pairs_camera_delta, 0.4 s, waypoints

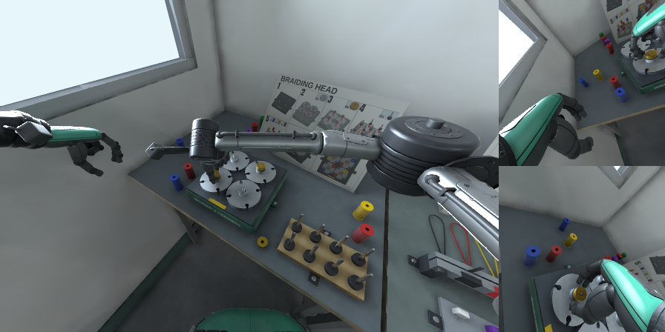R -108 23 510, 1 71 70, -15 -70 70, 35, tips 18 21 124, 24 71 125, 6 72 125, -10 41 63, -21 39 58. L -381 -4 445, 1 71 70, -28 68 -68, 38, tips 15 -20 124, 24 -73 125, 6 -73 126, -10 -40 66, -21 -39 60. Base. Head 1 36. Camera 468, 0 -71 -71

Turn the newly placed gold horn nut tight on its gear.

R: position x=+2 y=+3 z=-1 rotation rx=-0.4 ry=-32.2 rz=-31.7 grip=+1 thumb thumb_x=-3 thumb_y=+0 thumb_z=+0 index index_x=+0 index_y=+0 index_z=+0 middle middle_x=+0 middle_y=-1 middle_z=+0 ring ring_x=+0 ring_y=+0 ring_z=+3 little little_x=+0 little_y=+0 little_z=+0 | L: position x=+1 y=-1 z=+0 rotation rx=+0.0 ry=-0.1 rz=+0.1 grip=+1 thumb thumb_x=+0 thumb_y=+0 thumb_z=+0 middle middle_x=+0 middle_y=+0 middle_z=+0 little little_x=+0 little_y=+0 little_z=+0 | base forward=+0 left=+0 turn_left=+0.0 | head pan=+0.2 tilt=+0.0
